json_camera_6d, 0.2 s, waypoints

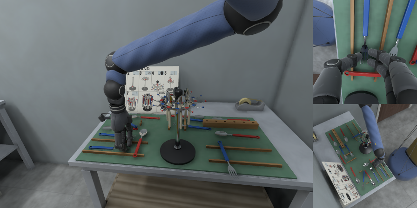R -140 181 709, 5 89 45, 12 -45 88, 14, tips 0 -19 177, 15 18 178, -15 17 178. Base. Camera 504, -5 -89 -44
{"arm": {"position": [-0.140, 0.181, 0.709], "rotation": [-0.991, -0.009, 0.132, 0.121, -0.454, 0.883], "gripper": 0.014, "thumb": [0.000, -0.019, 0.177], "index": [0.015, 0.018, 0.178], "middle": [-0.015, 0.017, 0.178]}, "base": [0.000, 0.000, 0.000]}

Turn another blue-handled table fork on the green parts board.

{"arm": {"position": [-0.139, 0.186, 0.711], "rotation": [-0.991, -0.010, 0.131, 0.121, -0.455, 0.882], "gripper": 0.014, "thumb": [0.000, -0.019, 0.177], "index": [0.015, 0.018, 0.178], "middle": [-0.015, 0.018, 0.178]}, "base": [0.000, 0.000, 0.000]}
